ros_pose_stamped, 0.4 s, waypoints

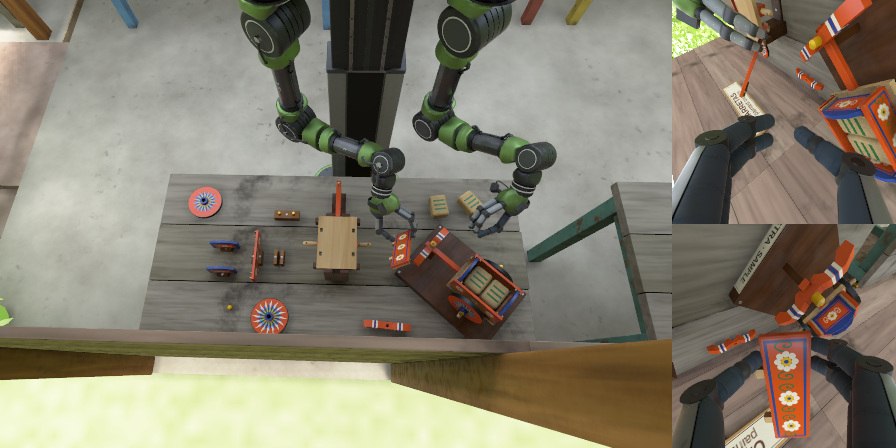R 431 114 192, 64 51 -57, -23 84 49, 47, tips 0 -30 145, 12 34 146, -12 34 147. L 442 316 285, 58 -69 -43, 23 65 -73, 21, tips 0 19 145, 12 -18 146, -12 -18 146. Base. Camera 811 -57 1302, -35 -2 -94, -2 100 -2
right_pose: {position: {x: 0.4314, y: 0.1144, z: 0.1915}, orientation: {x: -0.011, y: 0.886, z: 0.283, w: 0.367}}
right_gripper: {position: 0.0469}
right_thumb: {thumb_x: 0.0000, thumb_y: -0.0301, thumb_z: 0.1452}
right_index: {index_x: 0.0115, index_y: 0.0341, index_z: 0.1462}
right_middle: {middle_x: -0.0115, middle_y: 0.0338, middle_z: 0.1465}
left_pose: {position: {x: 0.4424, y: 0.3161, z: 0.2846}, orientation: {x: -0.026, y: 0.846, z: -0.420, w: 0.329}}
left_gripper: {position: 0.0207}
left_thumb: {thumb_x: 0.0000, thumb_y: 0.0194, thumb_z: 0.1450}
left_index: {index_x: 0.0115, index_y: -0.0184, index_z: 0.1462}
left_middle: {middle_x: -0.0115, middle_y: -0.0184, middle_z: 0.1462}
base: {forward: 0.0000, left: 0.0000, turn_left: 0.000}

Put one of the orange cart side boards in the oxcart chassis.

right_pose: {position: {x: 0.4134, y: 0.1264, z: 0.1826}, orientation: {x: -0.109, y: 0.887, z: 0.256, w: 0.369}}
right_gripper: {position: 0.0324}
right_thumb: {thumb_x: 0.0000, thumb_y: -0.0179, thumb_z: 0.1421}
right_index: {index_x: 0.0115, index_y: 0.0233, index_z: 0.1442}
right_middle: {middle_x: -0.0115, middle_y: 0.0233, middle_z: 0.1442}
left_pose: {position: {x: 0.4376, y: 0.2097, z: 0.2665}, orientation: {x: 0.225, y: 0.846, z: -0.423, w: 0.233}}
left_gripper: {position: 0.0209}
left_thumb: {thumb_x: 0.0000, thumb_y: 0.0197, thumb_z: 0.1451}
left_index: {index_x: 0.0115, index_y: -0.0188, index_z: 0.1463}
left_middle: {middle_x: -0.0115, middle_y: -0.0188, middle_z: 0.1463}
base: {forward: 0.0000, left: 0.0001, turn_left: 0.000}
